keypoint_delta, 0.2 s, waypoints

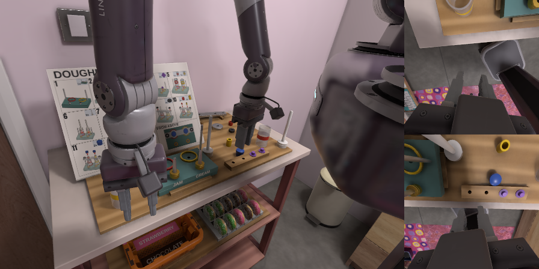R 149 325 546, -1 100 0, 70 1 72, 25. L -93 313 268, 0 100 0, 95 0 31, 33. Base. Camera 438, 3 49 87, 100 -7 0

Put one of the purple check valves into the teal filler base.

R536516535499500505505499498 L501500500500500500500499500 B501500500
